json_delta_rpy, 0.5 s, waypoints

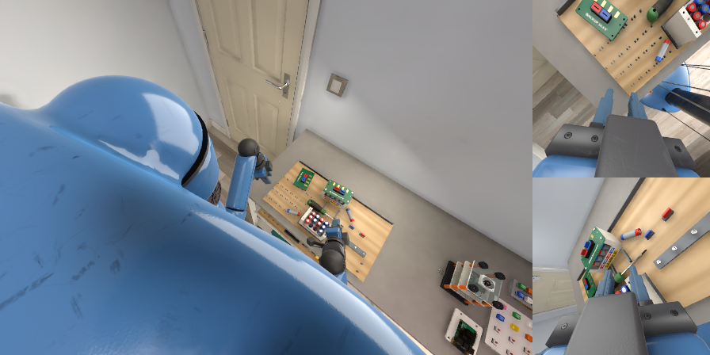R 416 -64 114, 78 12 -62, -35 -73 -59, 30. L 378 294 156, 20 -25 -95, -79 -61 0, 30. Base. Camera 79 43 874, 36 32 -88, 66 -75 0

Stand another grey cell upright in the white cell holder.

{"right": {"position": {"x": 43.1, "y": -22.8, "z": -10.7}, "rotation": {"roll": 24.0, "pitch": 20.5, "yaw": -21.2}}, "left": {"position": {"x": 0.1, "y": 0.0, "z": -0.1}}, "base": {"forward": 0.0, "left": -0.1, "turn_left": 0.0}}
